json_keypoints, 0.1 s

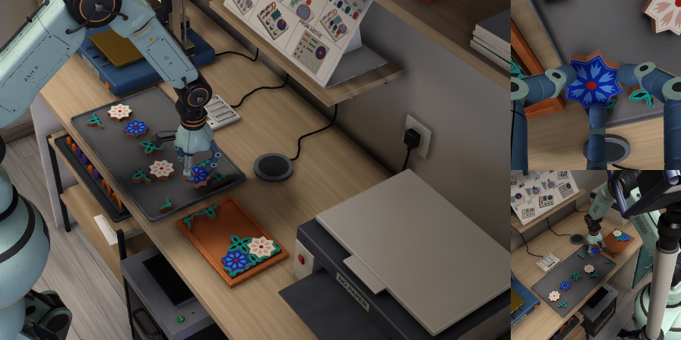R 456 -60 71, 1 0 -100, 74 67 1, 44, tips 0 -29 147, 27 15 146, -25 17 147. Base. Camera -239 -1265 1372, 43 59 -68, 82 -57 3
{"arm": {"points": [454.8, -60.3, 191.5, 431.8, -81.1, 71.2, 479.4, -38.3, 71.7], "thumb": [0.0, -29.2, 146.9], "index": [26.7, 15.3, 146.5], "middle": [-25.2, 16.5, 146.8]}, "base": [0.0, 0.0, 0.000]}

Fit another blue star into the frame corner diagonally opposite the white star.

{"arm": {"points": [431.9, -117.5, 189.7, 412.3, -133.1, 69.8, 451.8, -103.9, 69.6], "thumb": [0.0, -22.7, 144.5], "index": [20.9, 11.9, 144.7], "middle": [-18.2, 10.5, 144.1]}, "base": [-0.1, 0.1, 0.000]}
